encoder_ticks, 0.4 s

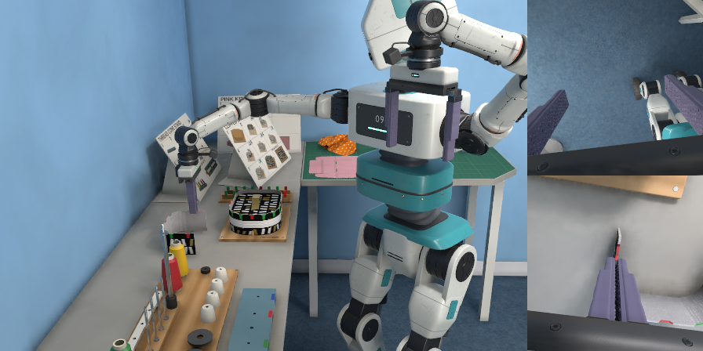R joints 93 64 -106 68 97 -78 -133, 499 -514 81, 0 0 -100, 70 72 0, 3. L joints 150 43 -124 76 -53 111 -153, 430 330 463, 0 0 -100, 0 -100 0, 128. Torso joints 376. Base. Camera 1321 965 790, -57 -75 -34, -78 62 -4
3103,2772,838,2817,3146,1163,538,3,3758,2537,638,2912,1448,3314,307,128,376,0,0,2048

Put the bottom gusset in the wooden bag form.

3166,2809,864,2897,3127,1085,643,0,3758,2538,638,2912,1448,3314,308,128,376,0,0,2048
